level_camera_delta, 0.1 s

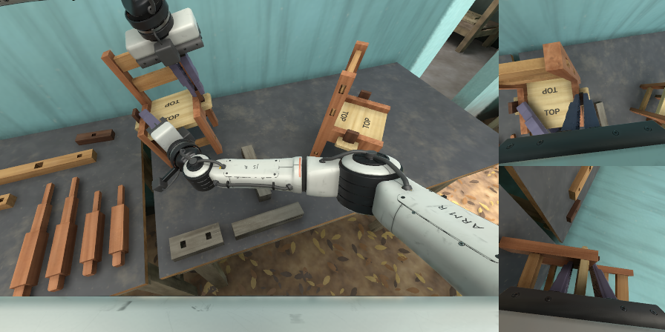R -267 388 429, -66 13 74, -25 -97 -5, 39. L -131 309 458, 18 94 29, 95 -24 19, 9. Base. Head 0 54. Camera 524, 0 81 58, 100 0 0

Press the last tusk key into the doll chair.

R500498500501500499490 L501503500500500500492 B500500500
